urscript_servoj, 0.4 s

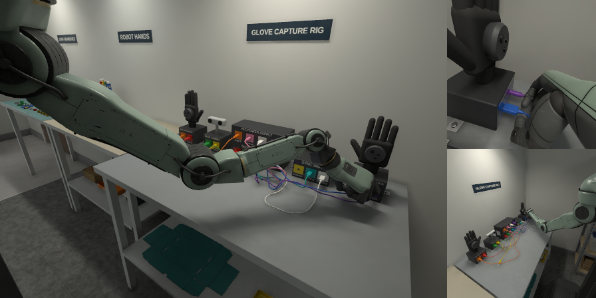R joints 38 45 58 -24 -62 69, 703 -543 27, 42 -10 -90, -8 -99 7, 10, tips 22 36 129, 24 76 131, 8 53 85, -14 48 77. Torso joints 507. Base. Camera -70 -559 467, 74 53 -40, 59 -81 1
servoj([0.6551, 0.7783, 1.0161, -0.4206, -1.0768, 1.1971])
rq_move(233)
set_thumb([0.022, 0.036, 0.129])
set_index([0.024, 0.076, 0.131])
set_middle([0.008, 0.053, 0.085])
set_ring([-0.014, 0.048, 0.077])
set_torso([0.507])
set_base([0.000, 0.000, 0.0000])

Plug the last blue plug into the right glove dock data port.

servoj([0.6542, 0.7824, 1.0138, -0.4210, -1.0788, 1.1970])
rq_move(251)
set_thumb([0.022, 0.041, 0.129])
set_index([0.024, 0.071, 0.131])
set_middle([0.008, 0.052, 0.090])
set_ring([-0.014, 0.048, 0.080])
set_base([0.000, 0.000, 0.0003])
